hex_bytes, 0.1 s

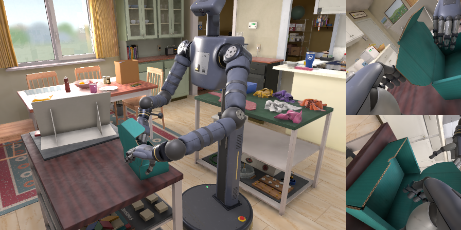R -191 566 1123, -50 85 -18, 42 5 -91, 84, tips 14 -1 125, 21 101 126, 4 96 126, -13 94 123, -28 94 107. L -144 528 867, -38 89 24, 74 45 -50, 66, tips 15 -6 124, 21 -87 125, 4 -87 126, -12 -88 121, -27 -90 109. Base. Camera 1468, -1 34 94, 100 2 0

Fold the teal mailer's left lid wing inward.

8058817F27F589D7EE0288027EE7FE8008008008008008007FE80E8047F980D7FD81A8228267E38087F9513800800800800800800800800800800800800800800800800800800
